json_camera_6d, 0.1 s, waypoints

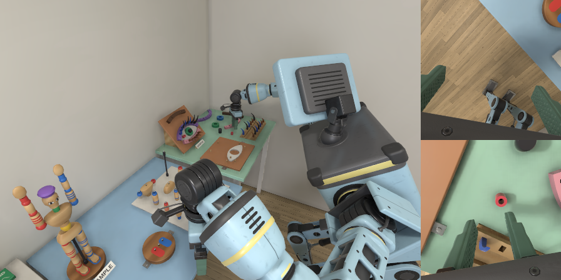R 162 -93 1440, 1 85 52, -25 -51 83, 36. L -25 257 527, -1 85 53, -8 -52 85, 110. Base. Camera 1492, -1 -85 -53
{"right": {"position": [0.162, -0.093, 1.440], "rotation": [-0.968, 0.135, -0.211, -0.251, -0.506, 0.826], "gripper": 0.036}, "left": {"position": [-0.025, 0.257, 0.527], "rotation": [-0.996, 0.038, -0.076, -0.084, -0.525, 0.847], "gripper": 0.110}, "base": [0.000, 0.000, 0.000]}

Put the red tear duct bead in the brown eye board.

{"right": {"position": [0.149, -0.082, 1.464], "rotation": [-0.954, 0.161, -0.254, -0.301, -0.505, 0.809], "gripper": 0.036}, "left": {"position": [-0.024, 0.257, 0.526], "rotation": [-0.996, 0.038, -0.076, -0.084, -0.525, 0.847], "gripper": 0.110}, "base": [0.000, 0.000, 0.000]}
